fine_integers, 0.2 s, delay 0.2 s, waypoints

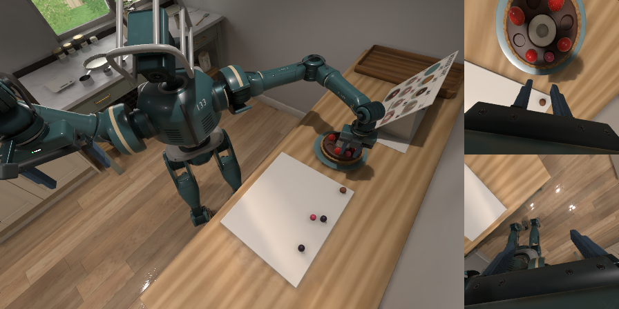R 311 -277 469, 0 0 -100, 0 -100 0, 110. L 389 536 122, 0 0 -100, 79 62 1, 36. Base. Camera 698 -22 833, -58 16 -80, 40 91 -11
31080,-27694,46933,-31411,-9,3,11000,38873,53586,12221,13755,28229,78,3616,0,0,0

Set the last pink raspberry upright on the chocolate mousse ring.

31057,-27698,46873,-31409,-9,2,11000,43758,45241,12480,16803,26619,93,3616,12,-14,-4
